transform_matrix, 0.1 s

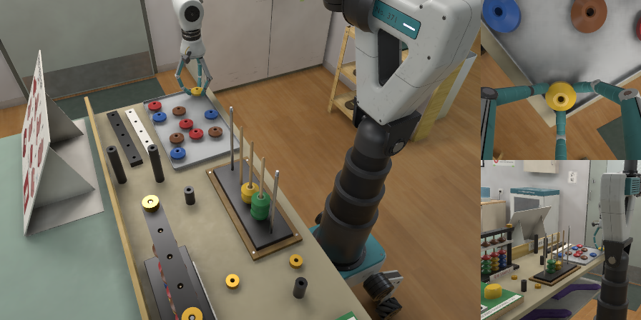R 292 -573 27, 0 0 -100, 44 -90 0, 39, tips 0 -26 198, 22 13 199, -23 13 199. Base. Camera 607 465 765, -30 -63 -71, -91 42 0
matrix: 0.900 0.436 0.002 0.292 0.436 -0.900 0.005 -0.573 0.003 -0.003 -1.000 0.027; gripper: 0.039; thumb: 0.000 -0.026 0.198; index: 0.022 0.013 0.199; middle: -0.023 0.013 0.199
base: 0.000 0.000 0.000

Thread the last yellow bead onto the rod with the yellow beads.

matrix: 0.925 0.380 -0.003 0.294 0.380 -0.925 -0.002 -0.544 -0.003 0.001 -1.000 0.072; gripper: 0.024; thumb: 0.000 -0.014 0.195; index: 0.006 0.003 0.193; middle: -0.007 0.004 0.193
